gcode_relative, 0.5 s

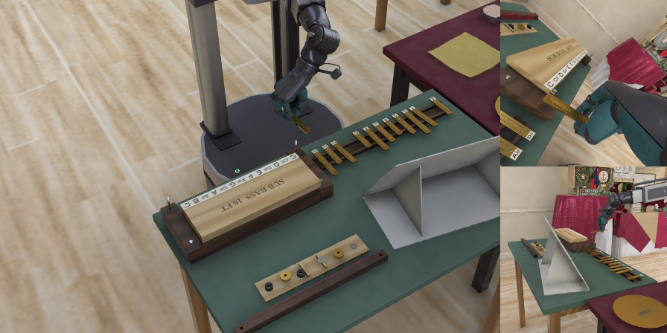R 560 -240 142, -1 1 -100, 0 -100 -1, 13, tips 15 33 122, 24 61 122, 7 62 122, -8 28 64, -17 31 57. Base. Camera 1743 -938 1334, -64 30 -71, 48 87 -7

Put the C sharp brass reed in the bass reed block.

G91 G1 X-24.1 Y-68.1 Z-43.6 A0.1 B-0.3 C0.1 S0.5
